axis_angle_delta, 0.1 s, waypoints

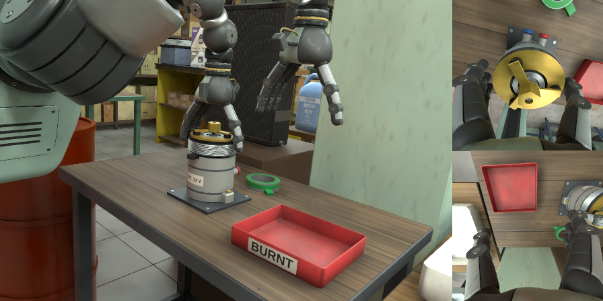R 498 -255 248, 0 0 -100, 0 100 0, 126, tips 0 -75 145, 23 74 147, 0 74 147, -23 74 147. L 511 -31 147, 0 0 -100, 8 -100 0, 126, tips 0 74 145, 23 -72 147, 0 -72 147, -23 -72 147. Base. Camera -112 -590 330, 75 62 -24, 65 -76 7

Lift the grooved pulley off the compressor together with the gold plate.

right position: -0.1 0.0 -0.1; rotation: -0.44 -0.88 -0.19 0.1
left position: 0.0 0.0 -0.2; rotation: 0.57 -0.82 -0.10 0.4; thumb: 0.0 -0.1 0.0; index: 0.0 0.0 0.0; middle: 0.0 0.0 0.0; ring: 0.0 0.0 0.0
base: 0.0 0.0 0.0
